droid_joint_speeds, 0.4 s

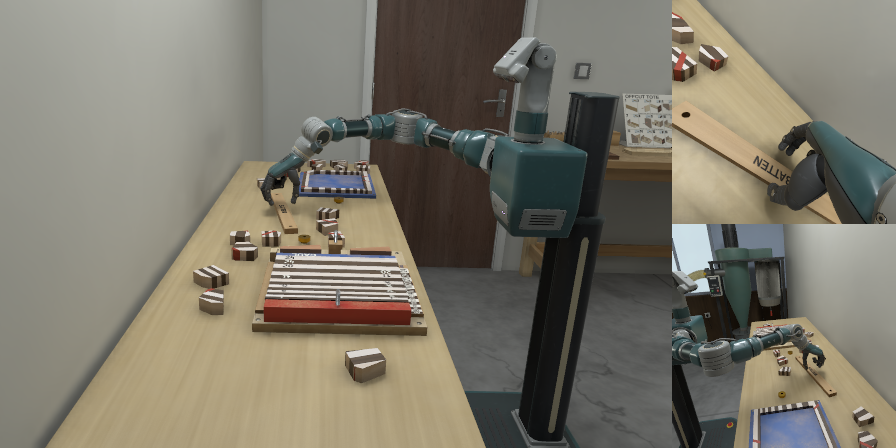R joints 100 48 -99 82 81 -57 27, 676 -210 864, -1 -1 -100, 98 21 -1, 49, tips 15 15 124, 24 79 125, 6 80 125, -10 40 66, -21 39 60. Torso joints 521. Base. Camera 545 1361 1316, -2 -95 -32, -100 1 3

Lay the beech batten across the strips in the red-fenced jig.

[-0.07, 0.04, -0.01, 0.05, -0.08, 0.09, 0.05, 0.59, 0.000, 0.012, 0.000, 0.000, -0.012, 0.000, 0.000, -0.011, 0.000, 0.000, 0.000, 0.000, 0.000, 0.000, 0.000, 0.000, 0.000, 0.000, 0.000]
